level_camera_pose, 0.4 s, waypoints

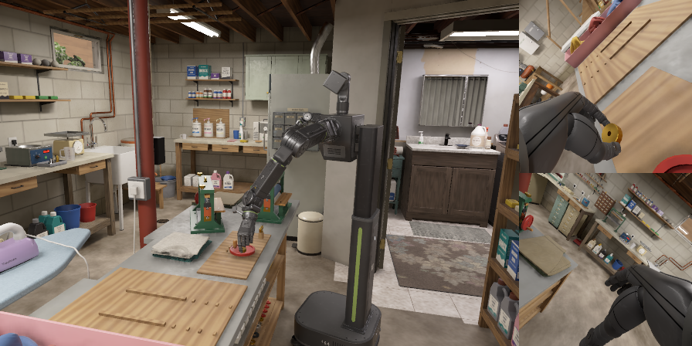R 214 280 2539, -18 98 -5, -97 -17 17, 80, tips 13 -7 104, 17 86 105, 3 85 105, -11 86 102, -23 85 87. L -56 591 1357, 0 100 0, 24 0 97, 14, tips 13 -20 104, 14 -56 106, 5 -38 52, -8 -34 48, -18 -34 44. Base. Camera 667, 0 20 98, 100 -2 0
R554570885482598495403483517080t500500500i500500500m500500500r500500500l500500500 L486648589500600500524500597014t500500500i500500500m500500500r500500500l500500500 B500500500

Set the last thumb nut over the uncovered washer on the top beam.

R554570885482598495403483517081t500499500m500501500 L485644597500600500533500594000t501488497i501511497l500499499
